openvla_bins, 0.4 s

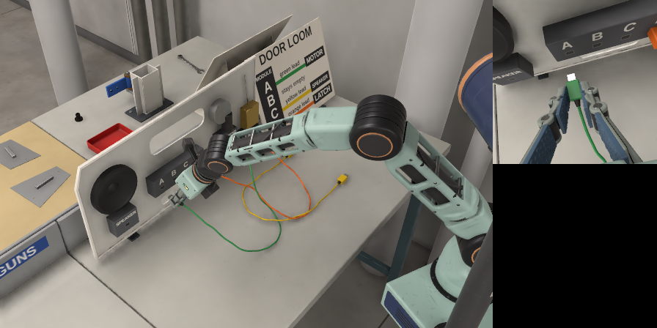R -173 88 1364, -42 39 82, 65 -50 58, 19. Base. Camera 1113, 0 -76 -65

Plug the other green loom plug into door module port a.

124 125 130 129 128 129 1 128 128 128
